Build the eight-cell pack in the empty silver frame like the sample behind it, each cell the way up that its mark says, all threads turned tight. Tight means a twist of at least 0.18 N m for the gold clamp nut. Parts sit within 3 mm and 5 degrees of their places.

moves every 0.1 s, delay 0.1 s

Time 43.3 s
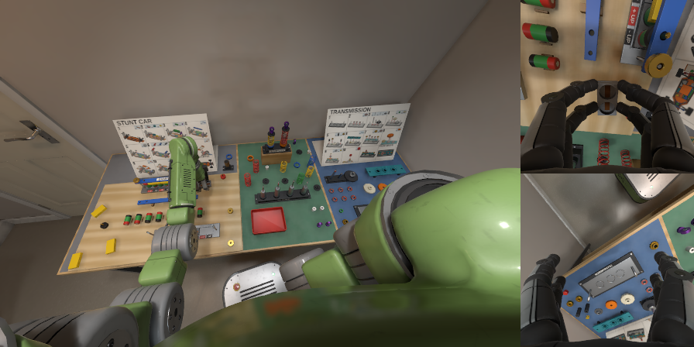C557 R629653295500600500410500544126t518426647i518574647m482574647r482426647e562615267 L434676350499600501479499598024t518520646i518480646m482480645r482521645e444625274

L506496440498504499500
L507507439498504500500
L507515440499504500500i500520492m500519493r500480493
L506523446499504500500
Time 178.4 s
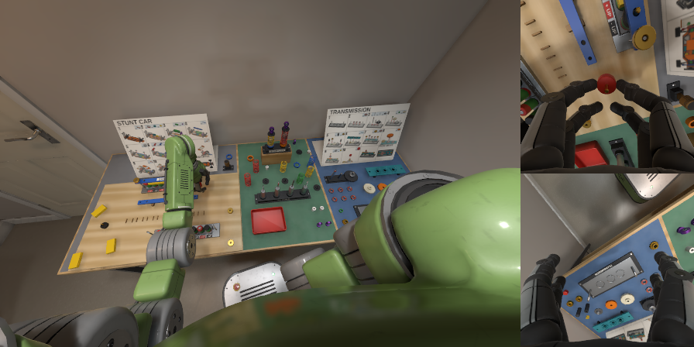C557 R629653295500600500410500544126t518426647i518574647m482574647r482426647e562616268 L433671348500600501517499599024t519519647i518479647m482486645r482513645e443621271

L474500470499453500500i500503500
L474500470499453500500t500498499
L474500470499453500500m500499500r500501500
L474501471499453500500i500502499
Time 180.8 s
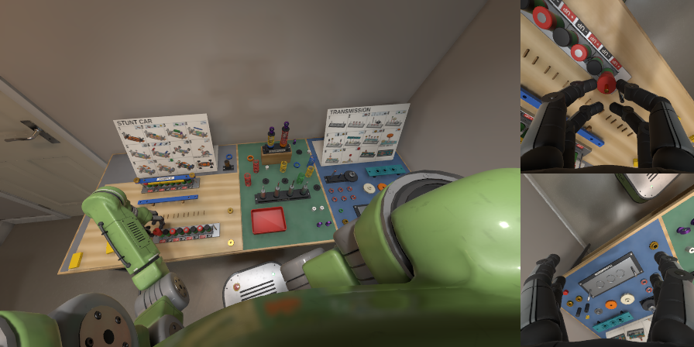C557 R629653295500600500410500544126t518426647i518574647m482574647r482426647e562616268 L392675302500600500436500423023t519519647i518479647m482486645r482512645e439636245

Li500503499r500503501
Lt500498499m500498501
Lr500502501
L500501499
L499502499i500504499m500501500r500499500
L499504499t500497499i500505498m500502499r500498499
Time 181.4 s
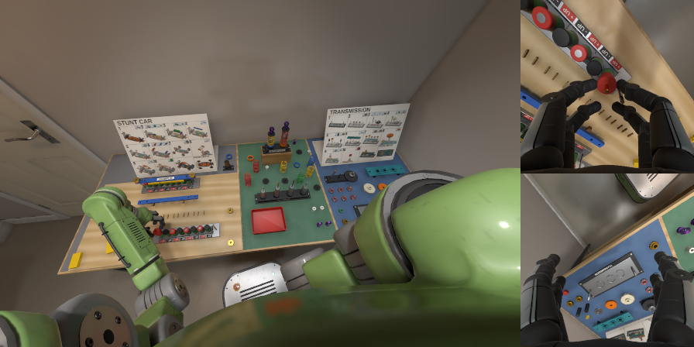C557 R629653295500600500410500544126t518426647i518574647m482574647r482426647e562616268 L392676302500600500436500424024t519519647i518479647m482484646r482515646e439637245

L499505499
L500505499i500505499
L500504499t500496499r500499500
L500503499t500495499i500506499m500502500r500498500
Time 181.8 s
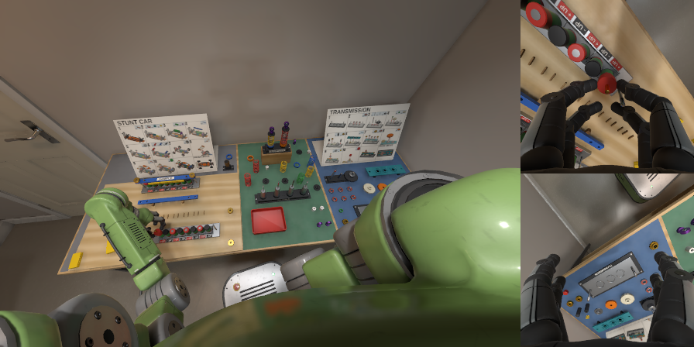C557 R629653295500600500410500544126t518426647i518574647m482574647r482426647e562616268 L392678302500600500436500423024t519519647i518479646m482485645r482514645e439637245

L500502499
Lt500496499i500506498m500501500r500499500
Lt500497499i500505499m500499500r500501500
Lt500498499i500504499m500498500
Li500503499m500497500r500502500
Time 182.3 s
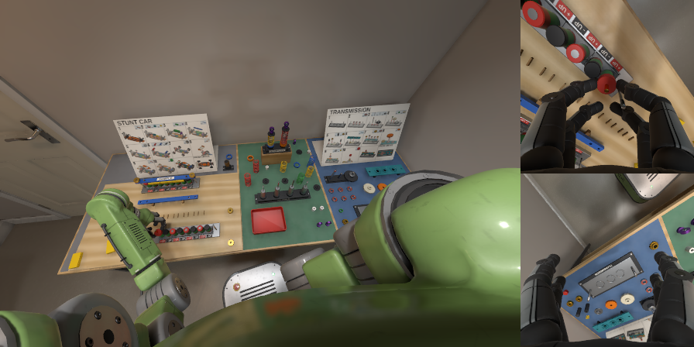C557 R629653295500600500410500544126t518426647i518574647m482574647r482426647e562616268 L392679302500600500436500424023t519519647i518479647m482486645r482512645e439638244

Lt500499499i500502499m500498500
Lt500499500i500501500m500501500r500500501
Lt500500501i500499500m500501500r500499500
Lt500501500i500499500m500501500r500501500
Lt500502500i500498500m500498500
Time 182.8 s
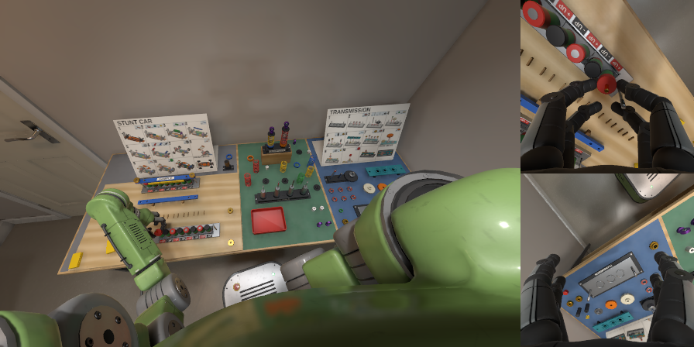C557 R629653295500600500410500544126t518426647i518574647m482574647r482426647e562616268 L392679302500600500436500424025t519519647i518478647m482485645r482513646e439638244

Lt500503500i500497500m500497500r500503500
Lt500505500i500494500m500492500r500508500
Lt500505500i500495500m500491501r500510501
Li500498500m500492501r500509501
Li500501500r500506501
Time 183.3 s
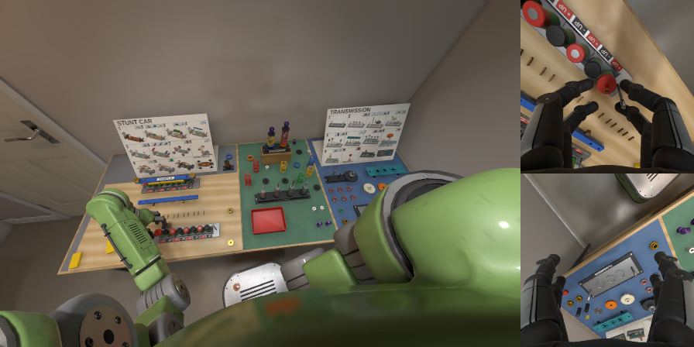C557 R629653295500600500410500544126t518426647i518574647m482574647r482426647e562616268 L392679302500600500436500424036t519525647i518472647m482478646r482521646e439638244

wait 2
Lm500499500
hold
L500498499
L500492499
L500484499
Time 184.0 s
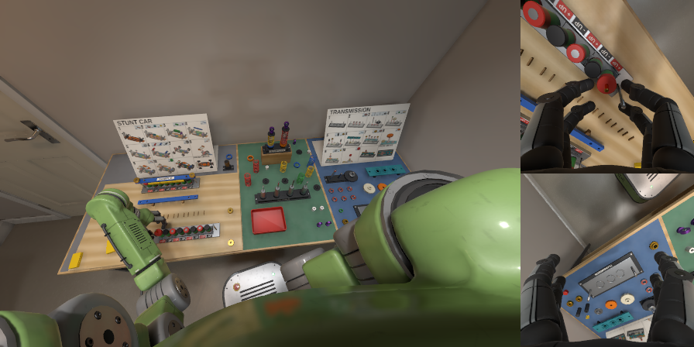C557 R629653295500600500410500544126t518426647i518574647m482574647r482426647e562616268 L392678302500600500436500423036t519526647i518474647m482474646r482525647e439638244

L500472499
L500463499
L500468499
L500479499
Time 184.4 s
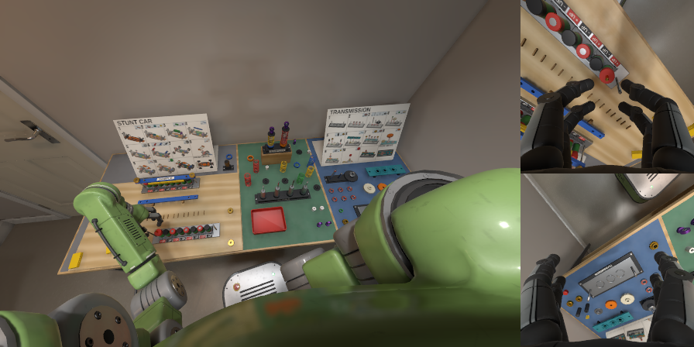C557 R629653295500600500410500544126t518426647i518574647m482574647r482426647e562616268 L392667302500600500436500424036t519526647i518474647m482474646r482525647e438632246

L499490499
L499497499
hold
hold
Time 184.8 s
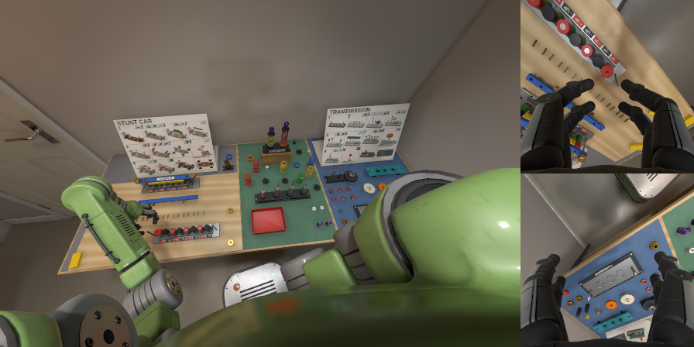C557 R629653295500600500410500544126t518426647i518574647m482574647r482426647e562616268 L392661301500600500436500424036t519526647i518474647m482474646r482525647e438627246

B500503500
L500499499 B501513499
B502527499
B503540498
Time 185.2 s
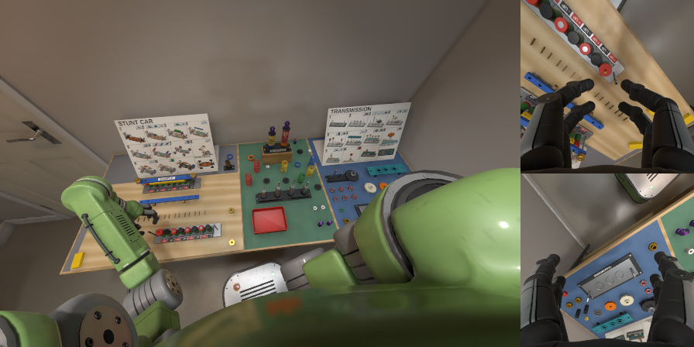C557 R628654295499600500410499544126t518426647i518574647m482574647r482426647e561616268 L391661301500600500436500424036t519526647i518474647m482474646r482525647e436627246

B503549498
B504554498
B504555498
B504551498
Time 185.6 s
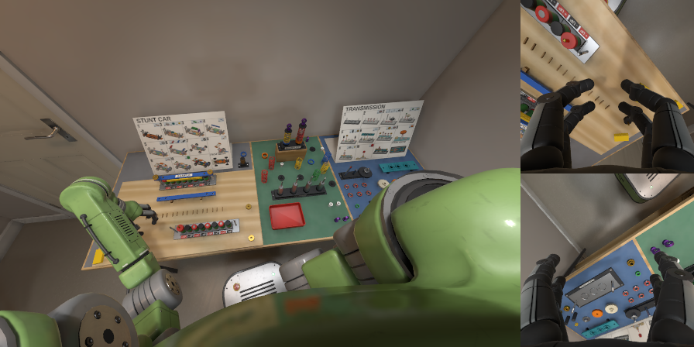C557 R629652295500600500410500544126t518426647i518574647m482574647r482426647e565616269 L392662301501600500436501423036t519526647i518474647m482474646r482525647e441627247

B503544498
B502533499
B501519499
hold
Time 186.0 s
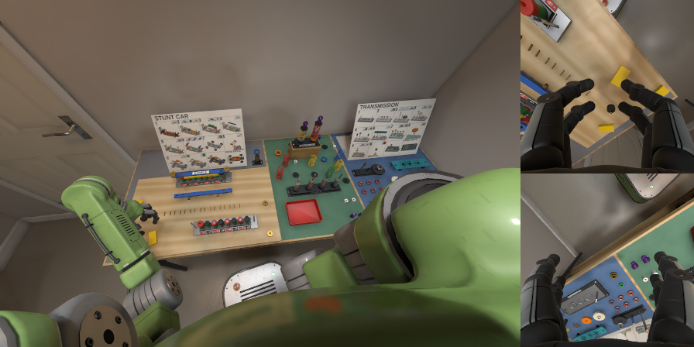C557 R630652295501600500410500544126t518426647i518574647m482574647r482426647e566616269 L393662302501600500436501424036t519526647i518474647m482474646r482525647e441627247

hold
hold
hold
hold
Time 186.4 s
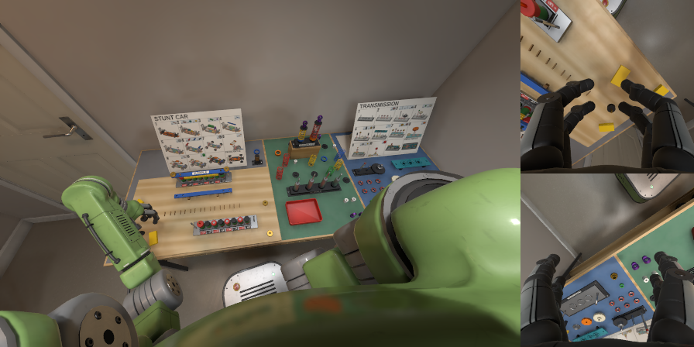C557 R629653295500600500410500544126t518426647i518574647m482574647r482426647e561616268 L392661301500600500436500424036t519526647i518474647m482474646r482525647e436627246

hold
L493502501m500499500r500501500 B500500500
L489504506
L481511512e487501513
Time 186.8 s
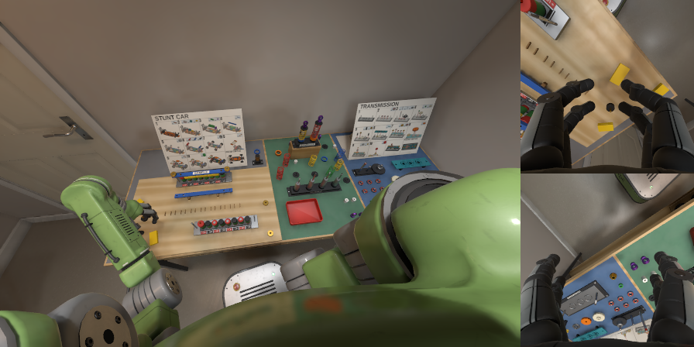C557 R630653295500600500410500544126t518426647i518574647m482574647r482426647e563616268 L391662303501600500436500424036t519526647i518474647m482474646r482526647e438627247

L472519519e481500518
L463528525
L456535527
L458535525
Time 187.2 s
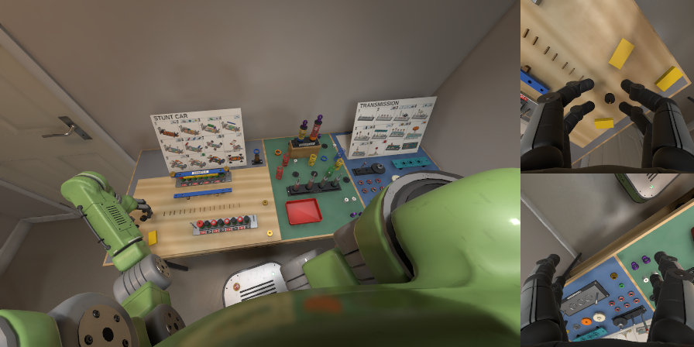C557 R629652295500600500410500544126t518426647i518574647m482574647r482426647e562616268 L377671311501600499436500424036t519526647i518474647m482473646r482526647e428627255

L465531521
L477521514
L487511508
L495505503
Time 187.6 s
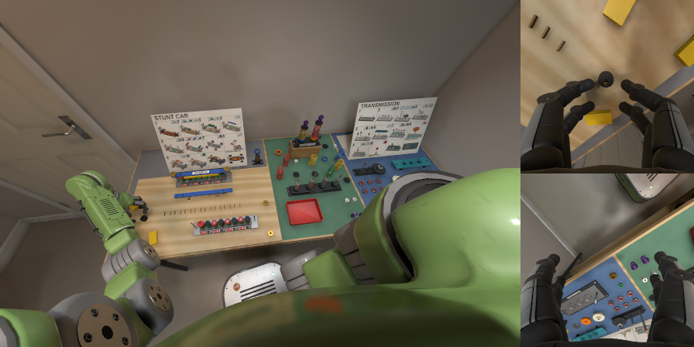C557 R630652295500600500410500544126t518426647i518574647m482574647r482426647e563616268 L364683319501600499436500424036t519526647i518474647m482473646r482526647e418626264

hold
R500500499
hold
hold
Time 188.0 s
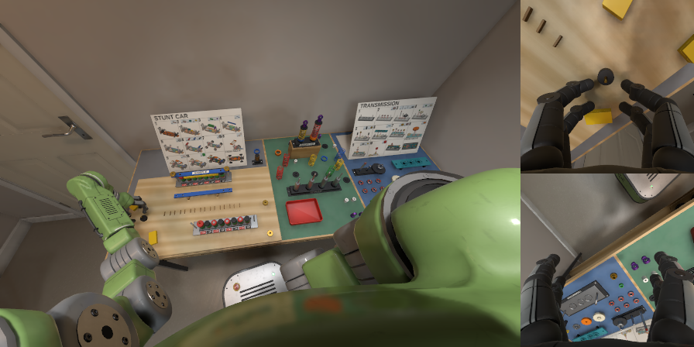C557 R629652295500600500410500544126t518426647i518574647m482574647r482426647e562616268 L363684320500600500436500423036t519526647i518474647m482473646r482526647e416626265

L501503499
L502508499
L502512500
L502514500
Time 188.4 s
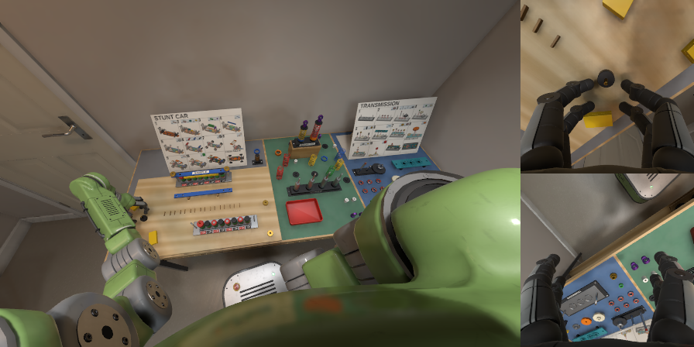C557 R629652295500600500410500544126t518426647i518574647m482574647r482426647e562616268 L364687320500600500436500423036t519526647i518474647m482473646r482526647e417627265

L501511499
L500507499
hold
hold
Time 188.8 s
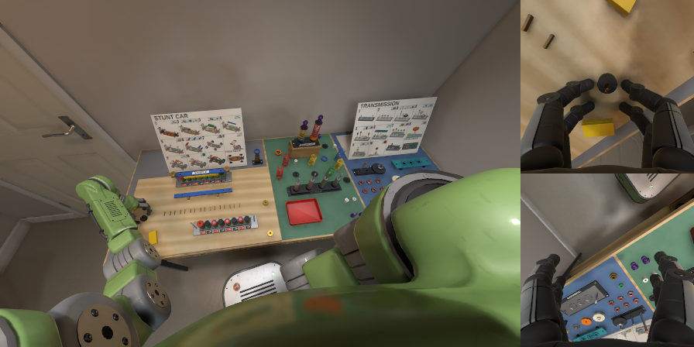C557 R629652295500600500410500544126t518426647i518574647m482574647r482426647e562616268 L364691321500600500436500424036t519526647i518474647m482473646r482526647e417628265

Lt500496500i500504500m500502500r500497500
L500500499t500494500i500506500m500505500r500495500
Lt500494500
Lt500495500i500506500m500505500r500495500
Lm500505500r500496500
